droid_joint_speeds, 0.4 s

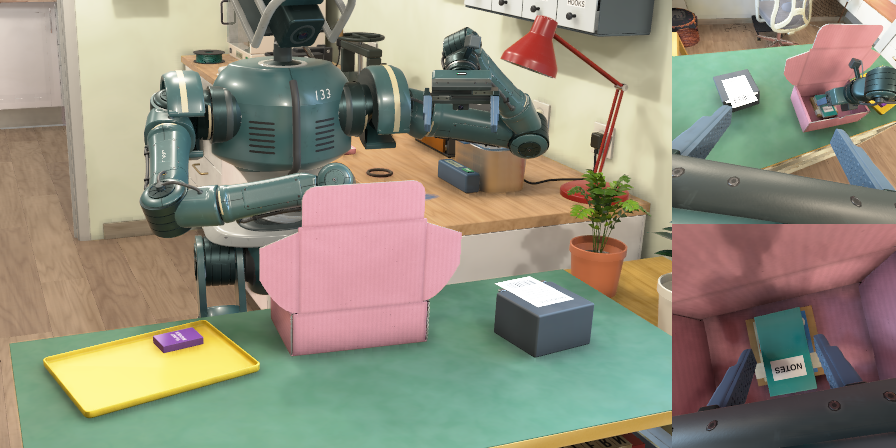R joints 70 12 -72 90 -134 95 68, 535 2 50, 43 0 -90, 1 -100 1, 65. L joints 33 73 20 144 -89 89 33, 353 264 308, 77 -30 -56, -38 -92 -4, 110. Torso joints 362. Base. Camera 1960 -426 697, -91 26 -32, 27 96 2

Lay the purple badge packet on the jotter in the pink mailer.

[0.10, 0.43, 0.30, 0.38, 0.27, 0.15, -0.33, 0.27, 0.02, 0.02, -0.02, 0.00, 0.01, -0.01, 0.01, 0.00, -0.002, 0.000, 0.000, 0.000]
